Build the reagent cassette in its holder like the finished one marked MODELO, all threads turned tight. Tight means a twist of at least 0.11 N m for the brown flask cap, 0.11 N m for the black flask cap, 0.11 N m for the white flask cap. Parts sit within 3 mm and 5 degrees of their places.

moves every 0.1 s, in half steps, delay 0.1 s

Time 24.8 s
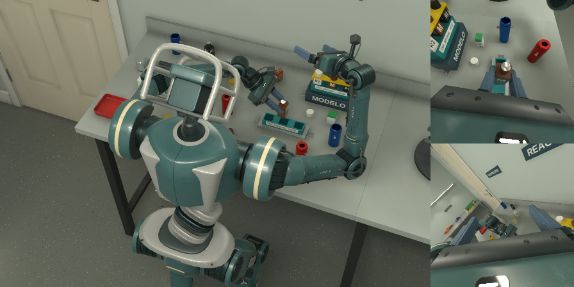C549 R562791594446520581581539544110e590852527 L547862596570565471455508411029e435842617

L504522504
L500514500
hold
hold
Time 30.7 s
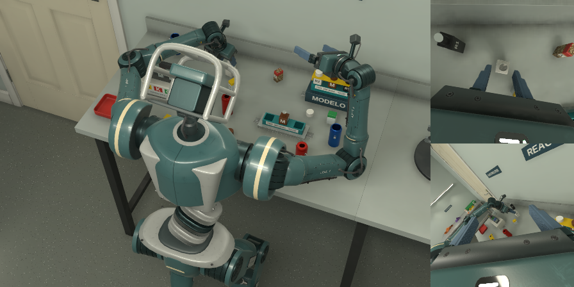C549 R562791594446520581581539544110e590853527 L499872669524592530578500437046e418827621

L509530509
L504516504
hold
hold
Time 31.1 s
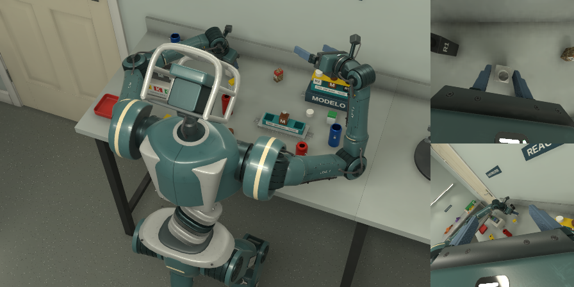C549 R562791594446520581581539544110e590853527 L501879671524592530578500437046e421830621

L500498500501500497479
hold
L500500500500500500500
hold
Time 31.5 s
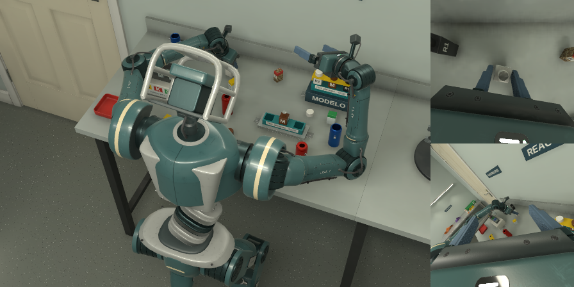C549 R562791594446520581581539544110e590853527 L501879671525592531578500437035e420830621

hold
hold
L500502500500500500495
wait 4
L500480500
L502456495
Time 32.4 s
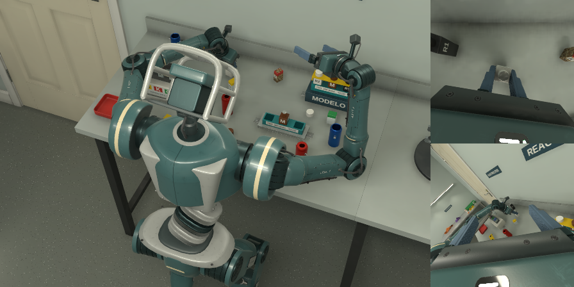C549 R562791594446520581581539544110e590853527 L501879671525592531578500437029e420830621

L511430477500498500500
L521422453500494500500
L536432428500492500500
L544454409498490501500
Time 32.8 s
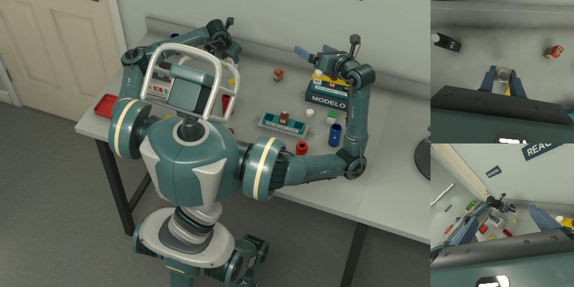C549 R562791594445520581581539544110e590853527 L504864664524592532580500440029e421825622

L548476400499488503500
L550488399501488502500
L551496396500488500500
L551500396499488498500
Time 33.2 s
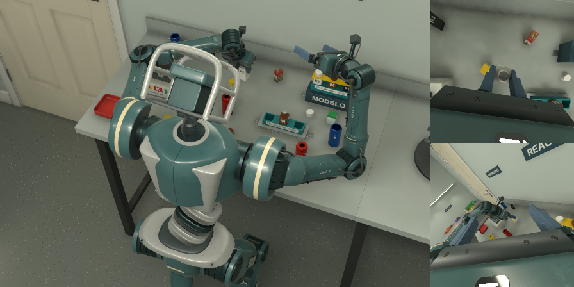C549 R562791594445520581581539544110e590853527 L515859642521592534585501447029e429821621

L549502397500488500500
L549504397500490500500
L548506400500490500500
L546510405500490500500
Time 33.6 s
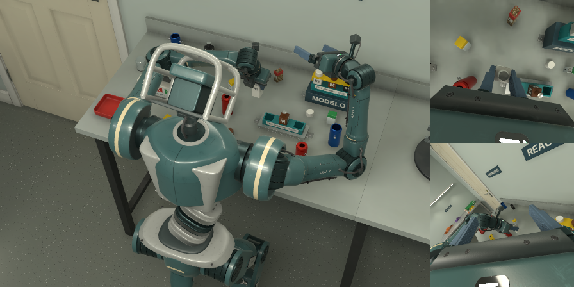C549 R562791594446520581581539544110e590852527 L526859620518592535589500454029e442821619

L539518422500490500500
L529528438500492500500
L515530468
L505526488
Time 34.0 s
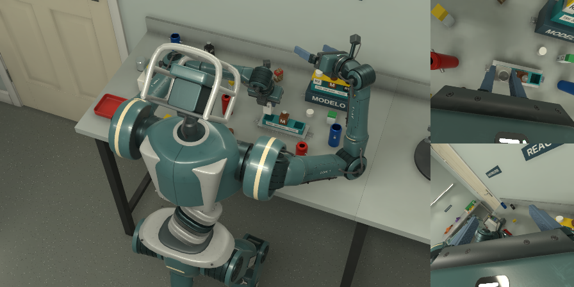C549 R562791594446520581581539544110e590852527 L534864604516592537592501460029e456822613

L500516500497500499500
hold
hold
hold
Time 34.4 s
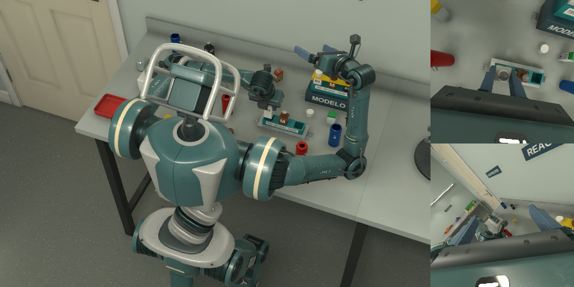C549 R562791594446520581581539544110e590852527 L534866604516592536592500460029e457824613

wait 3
L502506499
L502512499
L502518499
L500520500
L500524500
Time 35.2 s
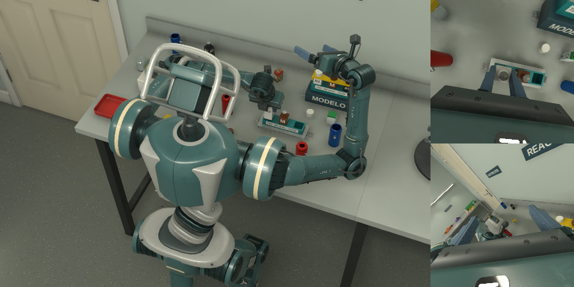C549 R562791594446520581581539544110e590853527 L534869604516592536592500460029e457825613

L500526500
L501526502
L501524502
L500518500
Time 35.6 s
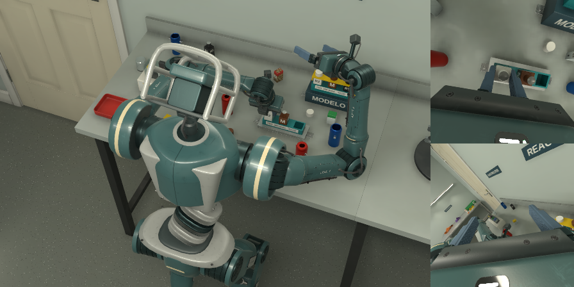C549 R562791594446520581581539544110e590853527 L535874604516592536592500460029e457828612

L500508500
L500504500
hold
hold
L500504500500502500511
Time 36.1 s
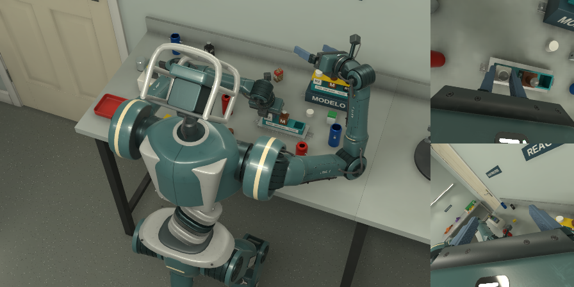C549 R562791594446520581581539544110e590853527 L534876604516592536592500460029e456829612

hold
hold
hold
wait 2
L500476500
